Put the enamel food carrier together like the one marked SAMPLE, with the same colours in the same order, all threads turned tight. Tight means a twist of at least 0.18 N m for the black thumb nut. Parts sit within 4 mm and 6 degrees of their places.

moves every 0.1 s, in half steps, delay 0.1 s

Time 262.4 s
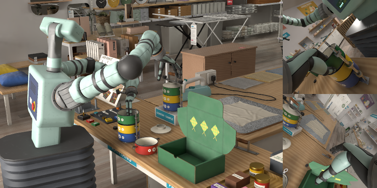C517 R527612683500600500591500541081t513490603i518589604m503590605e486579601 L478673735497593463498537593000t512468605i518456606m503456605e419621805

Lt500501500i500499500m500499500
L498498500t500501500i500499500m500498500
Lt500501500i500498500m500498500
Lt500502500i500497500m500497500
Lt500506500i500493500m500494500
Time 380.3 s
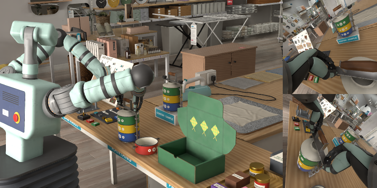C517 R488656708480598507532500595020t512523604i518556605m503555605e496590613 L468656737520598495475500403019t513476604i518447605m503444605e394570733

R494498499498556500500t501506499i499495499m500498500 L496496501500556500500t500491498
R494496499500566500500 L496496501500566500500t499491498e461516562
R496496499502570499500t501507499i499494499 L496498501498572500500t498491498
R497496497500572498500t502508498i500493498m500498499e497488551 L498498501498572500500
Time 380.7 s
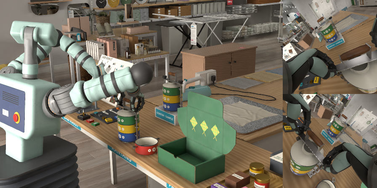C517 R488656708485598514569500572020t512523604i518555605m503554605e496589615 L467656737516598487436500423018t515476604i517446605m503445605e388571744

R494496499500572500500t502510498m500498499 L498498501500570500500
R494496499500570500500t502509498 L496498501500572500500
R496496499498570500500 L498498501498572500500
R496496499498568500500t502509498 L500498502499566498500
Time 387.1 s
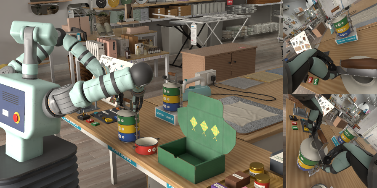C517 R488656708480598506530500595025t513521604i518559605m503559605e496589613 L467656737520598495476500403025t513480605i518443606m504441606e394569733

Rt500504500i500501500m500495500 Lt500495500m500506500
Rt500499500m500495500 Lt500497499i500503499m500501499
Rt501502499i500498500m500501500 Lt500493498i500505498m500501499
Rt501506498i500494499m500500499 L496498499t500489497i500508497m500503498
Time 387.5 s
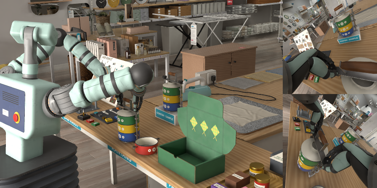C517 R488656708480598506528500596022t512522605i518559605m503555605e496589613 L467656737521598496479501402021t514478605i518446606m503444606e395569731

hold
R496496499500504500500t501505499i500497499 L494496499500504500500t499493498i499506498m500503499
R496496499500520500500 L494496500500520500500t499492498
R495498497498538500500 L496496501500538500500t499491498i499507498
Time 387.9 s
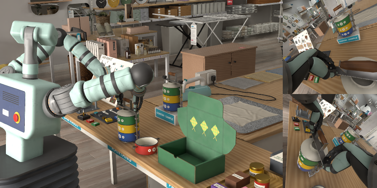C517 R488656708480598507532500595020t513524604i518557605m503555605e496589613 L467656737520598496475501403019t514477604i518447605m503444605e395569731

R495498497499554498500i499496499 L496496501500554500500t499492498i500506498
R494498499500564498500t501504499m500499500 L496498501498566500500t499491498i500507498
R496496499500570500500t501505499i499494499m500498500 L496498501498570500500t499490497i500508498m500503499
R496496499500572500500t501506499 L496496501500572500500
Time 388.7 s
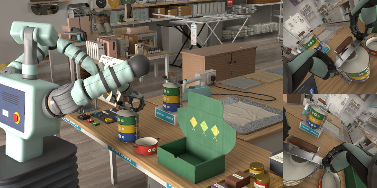C517 R488656708494598520596500527018t512524604i518556605m503554605e494584627 L467656736506598482406500466018t514476604i519447606m503444605e380577755

R498498501498558500500 L500496502498558500500
R498496500498544500500t502508498i499495499m500499500 L500496502499544498500t499493498i499505498
R499498498500528500500t501502500i500499500 L500498502499528498500t500498500i500501500m500501500
R499498498500514500500t500499500i501501500m500501500 L498498500500514500500t500501500i500499500m500499500
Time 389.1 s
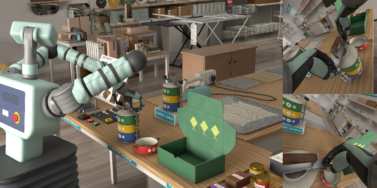C517 R488656708503598521599500487018t511524604i518556605m503553604e491582639 L467656737499598480400500505019t514477604i518447605m503445605e376590764

Rt500499500i501502500m500502500 L499496498500506500500t500501500i500499500m500498500
Rt501498500i500502500m500503500 Lt499501500i500498500m500497500
R500498500t501498500i500503500m500504500 L498498500t499502500i500498500m500497500
Rt501497500i500503500m500504500 Lt499504500i500494500m500496500
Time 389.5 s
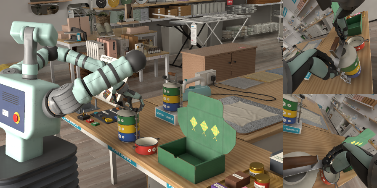C517 R488656708503598521599500484023t511521605i518558605m503555604e490582641 L467656737498598480400500509023t514480604i518445606m503442605e376593766

Rt501497500m500503500 Lt499505500i500494500
Lt499503500
R499496498500494500500m500502500 L498496500500496500500t499500500i499498500
R498498500500466500500m500502501 L496496499500468500500
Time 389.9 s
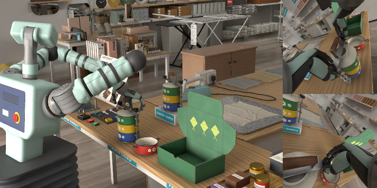C517 R488656708503598521599500484029t512518605i519560605m503559604e490582641 L467656737498598479400500508032t513484604i519439606m503439605e376593766

R496498499500438500500i499500500 L494496499502436500500t500499500e523400442
R497496495500426500500 L495496497502426500500
R501496496500424500500 L495494497500424500500e530436438
R502498500500420500500 L496496499500420500500
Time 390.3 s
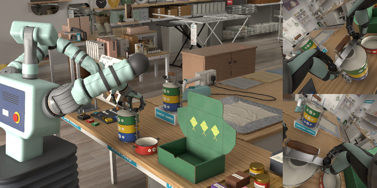C517 R488656708494598519595500530030t512518605i518561605m503561605e493583631 L467656737507598481407500464031t513483604i518439606m503439605e379576755

R501498504500406502500 L500498502500406500500
R500500502500398502500t501502500 L500498502502398500500i500502500
R500498500501406502500t501506499i500497500m500498500 L499496498502406499500t500495499i500505499m501502499
R501494502504424501500t501503500m500497500 L497498495502424500500t500497500i500504500m501503500
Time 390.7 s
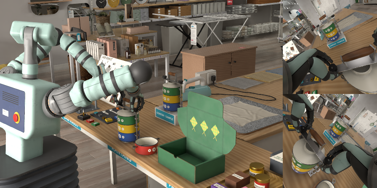C517 R488657708483598509553502585029t512519605i518560605m503561605e496588616 L467656738518598490453499412031t513482604i517440606m503439605e389569741

R499492504504458501500t500505500i500495500m500495500 L497498497502456500500t500495500i500506500m500505500
R497494503i500495500m500495500 Li500505500
R495496503500498500500t500504500i500499500m500495500 Lt500496500i500505500m500505500
Rt500501500i500499500m501500500e499494506 Lt500501500i500501500m500505500
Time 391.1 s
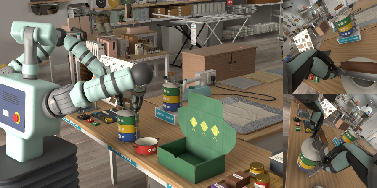C517 R488656708480598506528500596021t512522605i518557606m503556605e496589614 L467656738521598496479500402022t513479605i518446606m503444605e395568731

Rt501506498i500497499m500500499 Lt500496499i500503499m500501500
Rt502510497i500494498m500499499 Lt500492498i500506498m500501499
Rt501506498i500496499m500499499 Lt500489498i500507498
R496496499500504500500t501505499i500497499 L496498499500504500500t500492499i500505499
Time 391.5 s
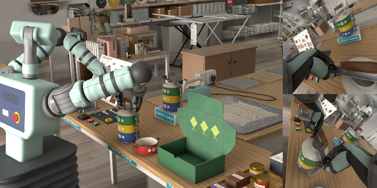C517 R488656708480598505528500596020t512523604i518556605m503555605e496588614 L467656738520598496479500402020t513478604i518447605m503445605e395568730

R496496499500520500500t501506499 L496498499500520500500t501492498i499506498m500503499
R497498497499538498500t502507499i500496499 L496498501500538500500
R495498497499554498500m500498500 L496498501500554500500
R496496499500566500500i499494499 L496496501500566500500t499492498i500506498
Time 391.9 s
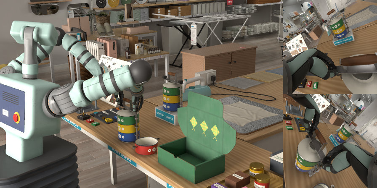C517 R488657708482598509547501588020t513524604i518557605m503556605e495587614 L467656737519598492459500409019t515477604i517447605m503445605e393568735

R496496499502572500500t501507498m500497499 L496498501500570500500t498491498i500507498
R496496499502572499500t501509498i499493498 L496498501498570500500t498490498i500508498m501503499
R496496499500570498500t501510497 L496496501498572501500
R496496499500570500500i500493498 L498498501500572502500t497491498
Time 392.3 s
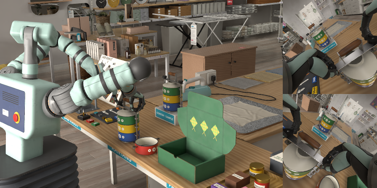C517 R488656708489598518586500552019t513523604i518556605m503554604e495585621 L467656737511598483418500442018t515476604i518447605m503445605e384572749

R496496499500570500500 L498498501500570500500
R496496499498568500500 L498498500499568498500
R496496499498558500500 L500498502499558498500
R498496500498544500500t501507498i499496499m500499500 L500498502498546500500t499493498i500505499m500503499
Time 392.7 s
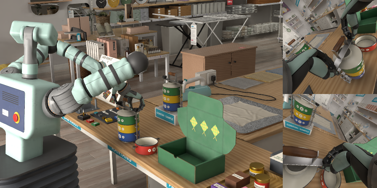C517 R488656708499598521600500502019t512523604i518555605m503554604e492583635 L467656737501598480400499490018t514477605i518448605m504445605e378582760

R500496498500528498500t501502500i500499500 L500498500498528500500t500498500i500501500m500501500
R499498496500514500500t500499500i500501500m500501500 L499498498498514500500t500501500i500499500m500499500
Rt500499500i500502500m500502500 L499498498500506500500t500501500i500498500m500498500
Rt500499500i500502500m500503500 Lt499502500i500498500m500497500
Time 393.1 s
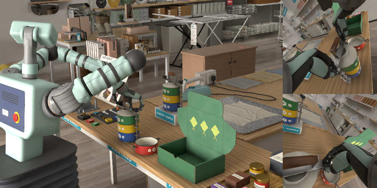C517 R488656708503598521599500484022t512521605i518556605m503555605e490582641 L467656737498598479400500509020t515478605i518446606m504444605e376593765

R500498500t500498500i500503500m500503500 Lt499502500i500497500m500497500
Rt501497500i500503500m500504500 Lt499505500i500493500m500495500
Lm500497500
Lt499502500
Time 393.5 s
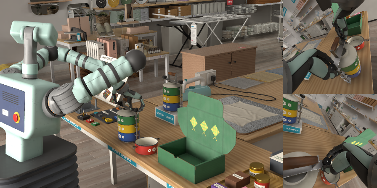C517 R488656708503598520599500484028t512519605i518559605m503559605e490582642 L467656737498598480400500510028t514481605i518442606m504440605e376593766

Ri500501500 Li499499500
R496496499500488498500m500501500 L496496499500488500500
R496496499500458498500 L496498501500456500500e511430466
R498496500500432500500 L494498499500432500500
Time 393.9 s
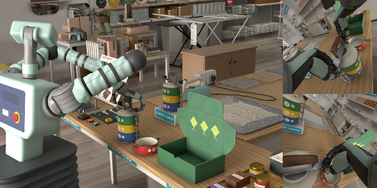C517 R488656709502598520600499492030t513518605i518560605m503560605e490582641 L467657737499598479400499501031t513483605i518439606m504439605e376592765

R501496496500424500500m500501501 L493494496500426500500e532404422
R503496497500424500500 L495494497500424500500e528452445
R502498500500416502500e513518427 L498498500500416500500
R501500504500402502500 L500498500500402500500
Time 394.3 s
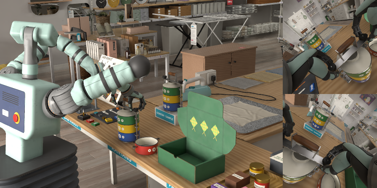C517 R488657708491598517587500548031t513518605i518561605m503561605e494585626 L466656737510598481416499446031t513483605i517439606m504439605e381573751

R500498502500398502500t500502500i500499500m500499500 L498496500502398499500t500498500i500502500m500502500
R500496500501408502500t500506499i499497499m500497499 L499496498504408499500
R501492504504434501500t500505500i500496500m500495500 L499496496502432500500t500494500i500506500m500505500
R500492506504470501500t500505500i500496500m500495500 L497498497500466502500t500494500i500506500m500505500
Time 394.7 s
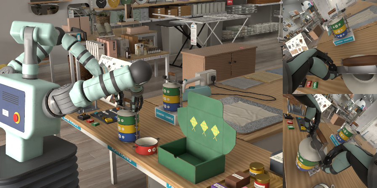C517 R488657708481598506535501594026t513521604i518559605m503560605e495587615 L467656738521598493470500404028t513481605i517441606m504441605e392568734

R497496503502492500500m500495500 Lt500494500i500506500m500505500
Rt500499500i500496500m500495500 Lt500497500i500504500m500505500
R496496501i500496500m500496500 Lt500496499i500503499m500500499
Ri500498500m500499500 Lt499491497i500505498m500501499
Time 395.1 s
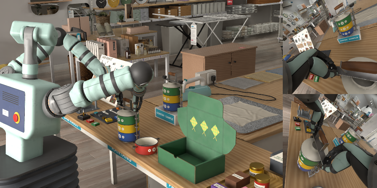C517 R488656709480598506527500596022t513521605i518556605m503554606e496588614 L467656738521598495479499402020t514478605i517446606m504446606e395568730

Rt500506499 Lt500487496i500507497
Rt501511498i499497499m500498499 Lt500488496m500502499
Rt501514497i499495498m500497498 Li500507498m500503499
Rt501512497i499494498m500496498 Lm500504499
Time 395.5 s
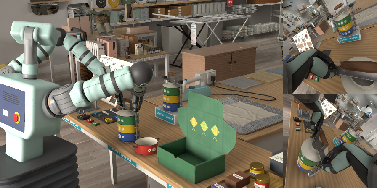C517 R488656709480598506528500596020t513522605i518555605m503554606e496588614 L467656737520598495479499402018t514476604i518447605m504445605e395568730

R498496501500508500500i500493498m500495498 L498496501500508498500t499489497
R496498499500526500500 L496496501500526498500
R495498497498544500500t500511497 L496496499500544500500
R495496497498558500500 L496496501500558500500
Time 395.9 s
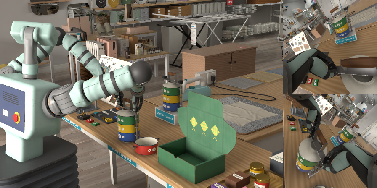C517 R488657708481598508540500592019t513523604i518555605m503554605e495587615 L467656737520598493466500406018t514476604i518447605m504445605e393568732

R497496497500568498500e497490528 L496496501500568500500
R496496499502572499500 L496496501500572500500
R496496499502572499500 L498498501500572498500e461526562
R496496499500570500500 L498498501498572500500
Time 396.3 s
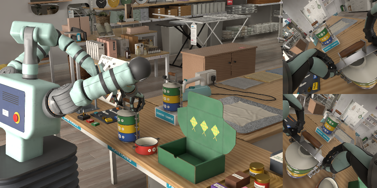C517 R488657708488598517580500560019t513523604i518555605m503554605e495585619 L467656737513598484424500435018t514476604i518447605m504445605e385571746

R496496499500570500500 L496498501498572500500
R496496499500570500500 L498498500500570498500
R496496499498566500500 L500496500500564498500
R496496499498554500500 L500496500498554500500
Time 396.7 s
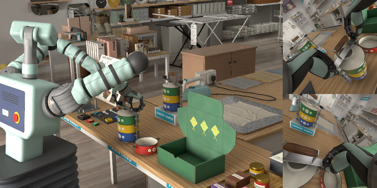C517 R488656708498598521599500510019t512523604i518554605m503554605e493582633 L467656737503598480402500482018t514476604i518447605m504445605e379578756

R499496498500538498500t501506499i499497499m500498499 L498496500498540500500t499494499i499504499m500502499
R499496498500522500500t501501500i500499500m500499500 L499496498499524498500t500499500i500501500m500501500
R499496498500510500500t501499500i500501500m500501500 L499498498499512498500t500501500i500499500m500499500
Rt501499500i500502500m500502500 Lt500501500i500498500m500498500
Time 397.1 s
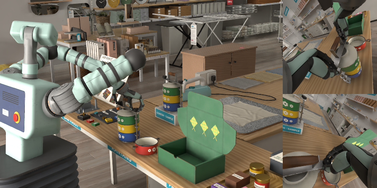C517 R488656708503598521599500485020t511521605i518555605m503554605e490581641 L467656737499598479400500508019t514477605i518446606m504445605e376591765

R499498498t501498500i500503500m500503500 Lt500502500i500498500m500497500
Rt500498500i500503500m500503500 Lt500502500i500497500m500497500
Rt500496500i500504500m500505500 Lt499505500i500494500m500496500
Rt500498500 L499496498t499504500i500495500
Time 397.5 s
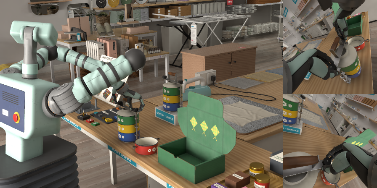C517 R488656708504598521599500484026t512519605i518558605m503557605e490581642 L467656737499598479400501509024t514479605i518443606m504442605e376593766

Rm501503500
R498496500500498500500t501500500i500501500 L499496498500498500500t499501500m500499500
R498496500500474500500i500501500 L496498499501474502500
R497496497500442500500 L496498499501442502500
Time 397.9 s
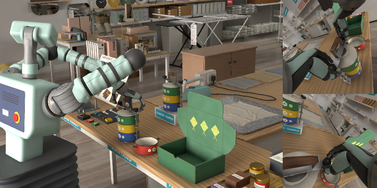C517 R488656709503598521599500488030t512517605i518560605m503561605e490581642 L467657737499598479400500505031t513482605i518439606m503439605e376592765

R498496493500428500500 L497496495500430500500e541378403
R500498494500428500500 L495494495502428500500e538414415
R501498496500428502500 L496494499502428500500e527466451
R501498502500416502500 L498498501500416498500
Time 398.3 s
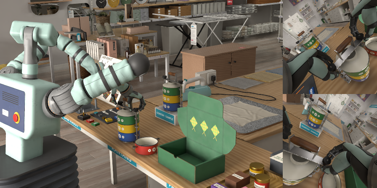C517 R488656708492598519592500540031t513517605i518561605m504561605e493583628 L467656737509598481411499454031t513483605i518439606m503439605e382572750

R501500504500402502500t500502500i500499500m500499500 L498498501500402500500t500498500i500502500m500501500
R500498502500402502500t500504500e501506457 L499496498502402500500t500496500i499503500
R502496500502414500500t500501500i499500500 L499496496502414500500t500499500i500501500
R501492502504444501500t500505500i500496500m500495500 L497498497502444500500t500495500i500506500m500505500e539502438
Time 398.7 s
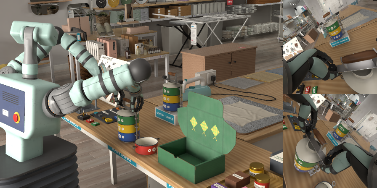C517 R488657708481598507544502590028t513520605i518560605m504560605e495586616 L467656738519598491461500408028t513480605i518441606m504440605e391567735

Rt500505500m500495500 L497498497502476500500t500499500i500506500
R495496503500496500500i500496500m500495500 Li500506500m500505500
Rt500504500i500501500m500495500 Li500504500m500505500
R496498501t500503499i500498499m500499499 Lt500497499i500503499m500501500
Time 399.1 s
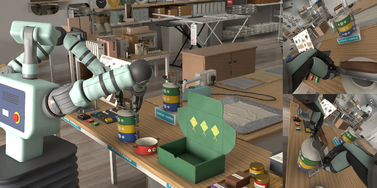C517 R488656708480598505528501596021t513523605i518557605m504555606e495586615 L467656738520598496478500402022t513479605i518446606m504444605e396566726

Rt501507498i500496499m500499499 Lt500492498i499504498
Rt502511496i500493498m500498498 Lt500491498i499505498m500500499
Lm500502499
R496496499500512498500t501510497m500497499 L496496501500514500500i500506499m500503499
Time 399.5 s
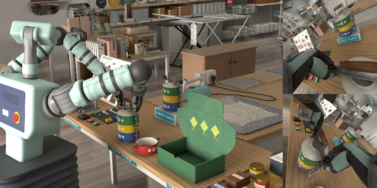C517 R488657708480598505529501596019t513524604i518557605m504555605e495586615 L468656737520598496478500402019t513477604i517446605m503444605e396567726

R494496499500530500500i499494499 L494496500500532500500
R494498499500550500500 L494498500498548500500
R494498499500564500500 L496498501498562500500t500492498i500507498m500503499
R496496499500568498500 L496498501500570500500t500491498i499508498
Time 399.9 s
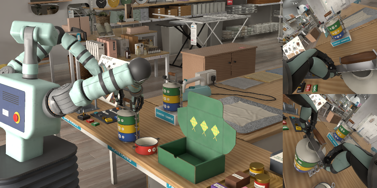C517 R488657708482598511554501584018t512525604i518557605m503554605e494585616 L467656737518598490452500412019t513477604i518447606m503445605e392566733

R496496499500570498500 L498498501500570500500t499490498m500504499
R496496499500572500500 L498498501498570500500
R496496499500572500500 L496498501498572501500
R496496499498570500500 L496498499500572500500i500508497
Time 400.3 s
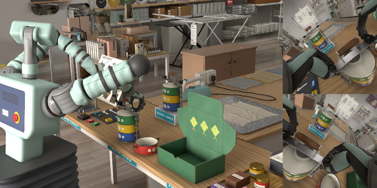C517 R488656708490598519590500544018t512525604i518556605m503554605e494583623 L467656737510598482414499450018t513477604i517447606m503445605e384571747

R498496500498570500500 L498498500500570498500
R498496500500562498500t503510498 L500498502498562500500
R498496500500550498500t503509498 L500498502498550500500i500506498m501503499
R499498498498534500500t501504499i500497499m500499500 L498498500498534500500t500496499i500503499m500501499
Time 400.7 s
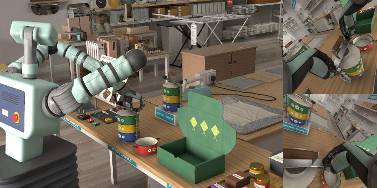C517 R488656708501598521600500496018t512524604i518556605m503554605e491581637 L467656737500598480400499496018t513477605i518448605m503446605e378583761

R499498498498518500500t500500499i500501500m500501500 L498498500498520500500t500501500i499500500m500499500
Rt500499500 L499498498i500499500
R499498498500502500500t500499500i500502500m500502500 L499498498500504500500t499502500i500498500m500498500
Rt500498500i500503500m500503500 Lt499502500i500498500m500497500
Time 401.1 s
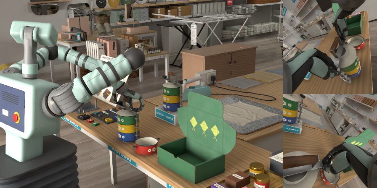C517 R488656708504598520599500484021t511522604i518557605m503554605e489580642 L467656737497598480400499509021t514479605i518446606m503445605e376592765

Rt500497500i500504500m500504500 Lt499504500i500496500m500496500
Ri500502500 Lt499505500i500494500m500496500
R499496498m500503500 Lt499503500m500497500
R499496498t501498500m500503500 Lt499501500
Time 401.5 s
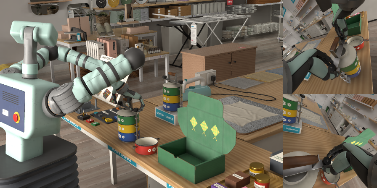C517 R488657708504598520599500483027t511520604i518560605m503558605e489580643 L467656737497598479401499510030t513483605i518441605m503440605e376592765

R498496500500492500500i500501500 L496496499500492500500
R498496500500464500500 L496498501500464500500t500499500
R498496500500436500500 L496498499500438500500
R501496496502426500500 L495496497500430500500
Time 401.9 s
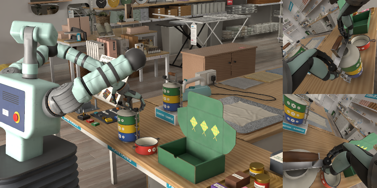C517 R488656709500598520600500502030t512518604i518561605m503561605e490580639 L467657738501598479400499491031t513483605i518439605m503439605e377587763

R501498496502426500500e516514430 L494496499502428500500e533426426
R502498499500422500500 L496496499502424500500e525472457
R501498502500408502500 L498498501500410498500
R499498504500400502500t501501500i500498500m500498500 L500498500500402498500t500498500i500501500
